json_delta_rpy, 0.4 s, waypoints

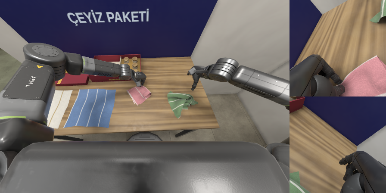R 434 -280 152, 0 1 -100, 100 0 0, 69, tips 15 -10 123, 15 104 124, 6 44 74, -10 40 66, -21 39 59. L 502 23 18, 0 0 -100, -65 76 0, 0, tips 15 -37 125, 17 -52 126, 6 -45 63, -10 -43 56, -22 -41 51. Base. Head 0 60. Camera 64 -2 616, 49 0 -87, 0 -100 0

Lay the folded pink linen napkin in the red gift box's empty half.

{"right": {"position": {"x": -3.2, "y": 41.6, "z": -10.5}, "rotation": {"roll": 6.0, "pitch": -0.6, "yaw": -5.3}, "grip": 0.40, "thumb": {"thumb_x": 0.7, "thumb_y": 23.2, "thumb_z": 1.4}, "index": {"index_x": 0.1, "index_y": -18.9, "index_z": 1.6}, "middle": {"middle_x": 0.0, "middle_y": 0.0, "middle_z": -0.1}, "ring": {"ring_x": 0.0, "ring_y": 0.0, "ring_z": 0.1}, "little": {"little_x": 0.2, "little_y": 0.3, "little_z": -0.1}}, "left": {"position": {"x": -2.1, "y": 15.8, "z": 1.1}, "rotation": {"roll": -2.4, "pitch": 2.4, "yaw": 5.3}, "thumb": {"thumb_x": 2.3, "thumb_y": -23.6, "thumb_z": -8.9}, "index": {"index_x": 4.6, "index_y": 23.5, "index_z": -10.2}, "middle": {"middle_x": 0.0, "middle_y": 0.0, "middle_z": -0.1}, "ring": {"ring_x": -0.2, "ring_y": -0.3, "ring_z": -0.2}, "little": {"little_x": 0.5, "little_y": 0.2, "little_z": 0.2}}, "base": {"forward": 0.1, "left": 0.1, "turn_left": 0.0}}
